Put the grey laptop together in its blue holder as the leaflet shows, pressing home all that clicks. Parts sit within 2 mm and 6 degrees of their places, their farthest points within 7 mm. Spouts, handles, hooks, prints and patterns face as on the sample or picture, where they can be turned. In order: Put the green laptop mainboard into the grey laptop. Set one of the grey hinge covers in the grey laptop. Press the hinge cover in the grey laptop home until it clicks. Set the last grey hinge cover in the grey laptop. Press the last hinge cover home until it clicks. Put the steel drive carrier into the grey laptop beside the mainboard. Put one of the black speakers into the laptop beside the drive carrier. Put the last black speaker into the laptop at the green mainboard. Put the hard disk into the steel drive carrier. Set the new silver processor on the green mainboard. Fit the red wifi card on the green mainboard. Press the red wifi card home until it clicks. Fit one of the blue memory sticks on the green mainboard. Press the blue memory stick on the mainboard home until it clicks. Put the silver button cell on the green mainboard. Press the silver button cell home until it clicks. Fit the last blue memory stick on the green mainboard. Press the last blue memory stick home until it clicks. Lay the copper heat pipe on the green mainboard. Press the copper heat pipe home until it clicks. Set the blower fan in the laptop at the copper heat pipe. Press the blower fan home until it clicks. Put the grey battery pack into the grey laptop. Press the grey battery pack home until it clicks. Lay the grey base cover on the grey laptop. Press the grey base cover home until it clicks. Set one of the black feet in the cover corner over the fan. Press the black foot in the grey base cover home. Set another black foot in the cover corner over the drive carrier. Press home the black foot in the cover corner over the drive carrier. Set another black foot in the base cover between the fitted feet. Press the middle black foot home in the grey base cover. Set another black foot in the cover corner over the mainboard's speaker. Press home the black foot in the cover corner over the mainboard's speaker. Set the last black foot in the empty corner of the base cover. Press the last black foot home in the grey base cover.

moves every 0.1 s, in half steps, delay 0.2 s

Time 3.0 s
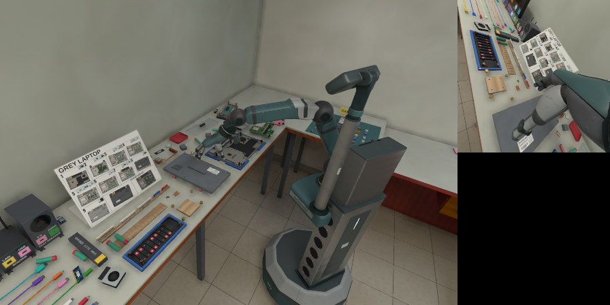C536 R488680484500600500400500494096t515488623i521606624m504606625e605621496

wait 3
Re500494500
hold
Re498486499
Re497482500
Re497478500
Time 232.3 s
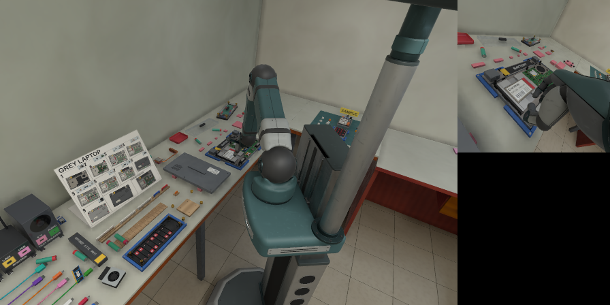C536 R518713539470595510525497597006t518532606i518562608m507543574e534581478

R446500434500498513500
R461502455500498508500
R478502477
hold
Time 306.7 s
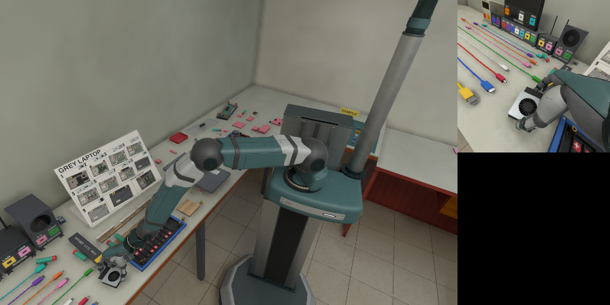C536 R406731372488591460404500528049t515503625i515589625m506544571e490613399

hold
R500498500m500500497
R500492500
R500482500m500500497
R500468500
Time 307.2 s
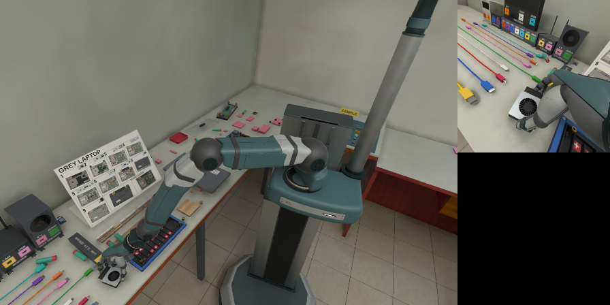C536 R406731372488591460404500528048t515503625i515590625m506544566e490613399

R500454500m500501498
R500432500
R500416500
R500424500
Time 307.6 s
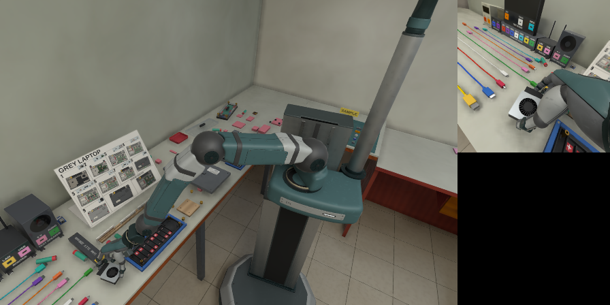C536 R406723372488591460404500528049t515503625i515590625m506545564e491607400

R502446500
R500472498
hold
hold
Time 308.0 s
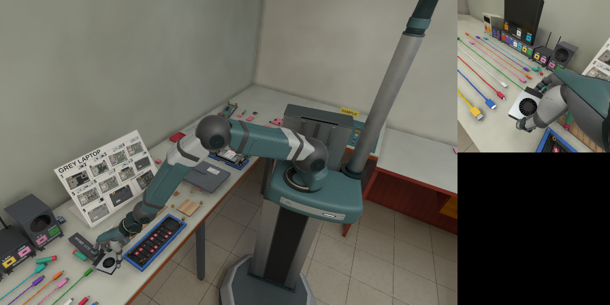C536 R406709372488591460404500528049t515503625i515590625m506545563e494595400

hold
R523500506
R549500513
R572498521
R589498524
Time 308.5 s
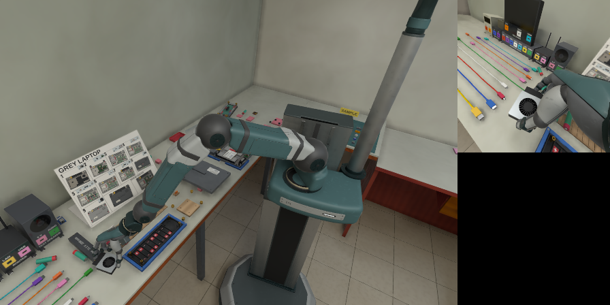C536 R408709372489591460404500528049t515503625i515590625m506545563e495593400

R597500525500502500500
R599500527
R599500527t502512501i500488501m500500499
R599500525
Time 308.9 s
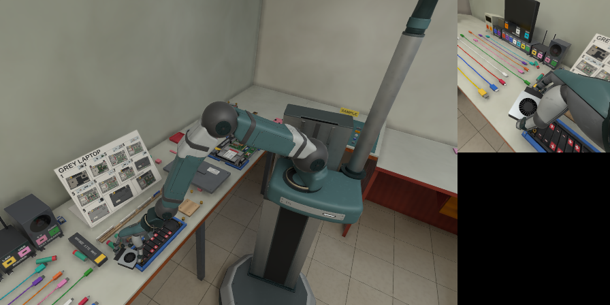C536 R425709377488591460404500528049t515503625i515590625m506545563e498584402

R599500525
R597500525500502498500
R593500524
R587502523
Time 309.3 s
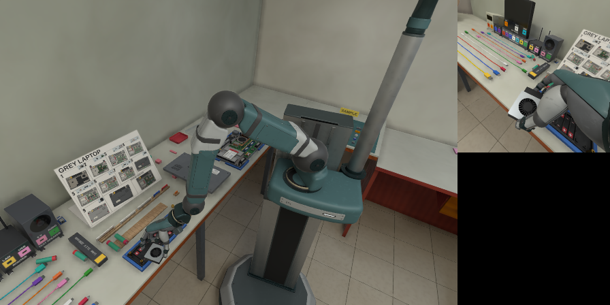C536 R446709383487591460404499529049t516503625i515590626m506545562e502577403

R568502518t500513500
R544500511
R523500504
R508500501500500500500
